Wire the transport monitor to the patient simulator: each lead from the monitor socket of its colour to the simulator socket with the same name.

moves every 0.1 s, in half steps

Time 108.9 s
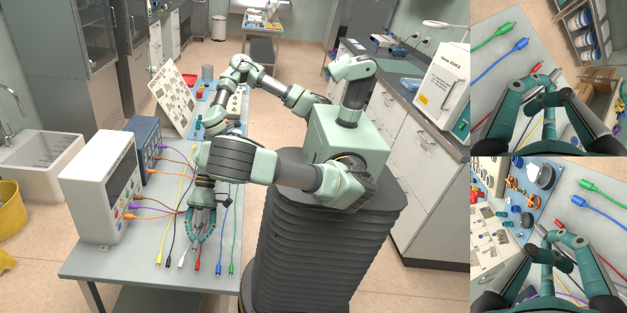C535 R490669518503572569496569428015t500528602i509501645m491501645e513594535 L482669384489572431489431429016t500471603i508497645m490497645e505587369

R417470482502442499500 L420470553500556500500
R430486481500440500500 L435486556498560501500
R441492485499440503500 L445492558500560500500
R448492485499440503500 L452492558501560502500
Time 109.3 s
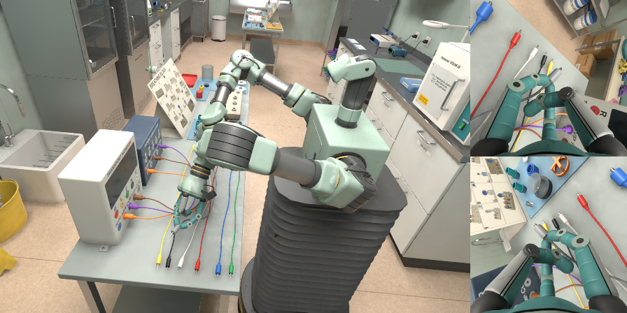C535 R477667515479572566522569431015t500528603i509501645m491501645e513589533 L469667395466572439465430437016t500471603i508497645m490497645e505583375

R451492486501440502500 L454494562501558502500
R452494483500438500500 L457494563501560502500
R454498482500438500500 L458498564500560500500
R454500480500440500500 L460500568500560500500
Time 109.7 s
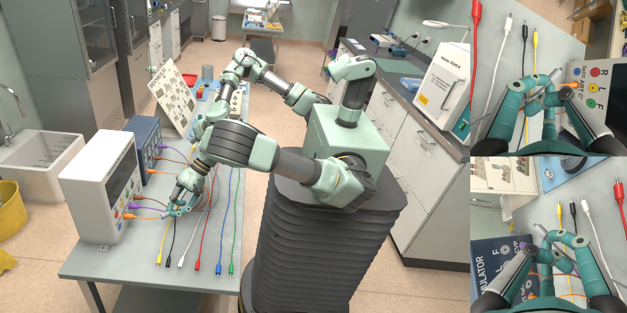C535 R467666512456572554546569444015t500528602i509501645m491501645e515588536 L461666406447572455445430454016t500472603i508497645m490497645e505582377

R458502478500440500500 L463504573500558500500
R462506473500440500500 L467508580501558502500
R465512469498440501500 L471510584501558502500e491518512
R468516467498442501500 L473514588501558502500e489522513
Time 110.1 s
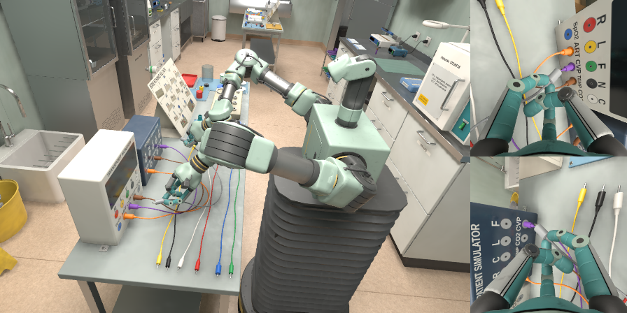C535 R459668507440572534563569464015t500528603i509501645m491501645e518591543 L454668421434572476433430476016t500471603i508497645m490497645e504585378

R465516467498444501500 L474516585500554500500
R463518470500450500500e506528527 L469520576500548500500
R459524475500456500500 L463522566500542500500
R455526481500464500500 L460528552500536500500
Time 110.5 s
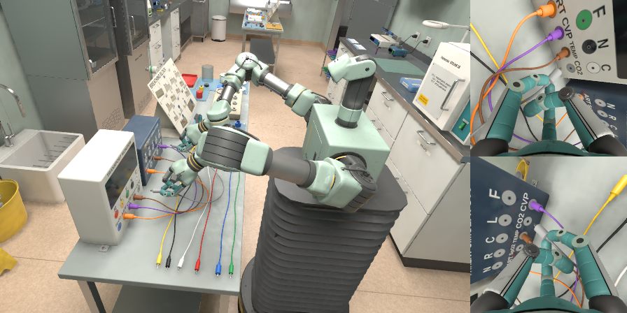C535 R452672501433573515571569484015t500528602i509501645m491501645e519596548 L448672436431572495428430496016t500471603i508497645m490497645e502589381

R456528486500470500500 L458528539501528502500
R460522490499478503500 L462524526501520502500
R469518494499486503500 L470518516501514502500
R482508496498492501500 L484508509
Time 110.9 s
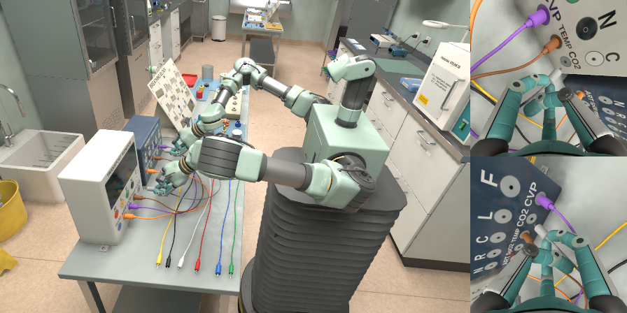C535 R445677500431572507572569493015t500528602i509501645m491501645e519602550 L442677441430572504429430505016t500471603i508497645m490497645e499596381

L495502503502504499500
hold
hold
hold
hold
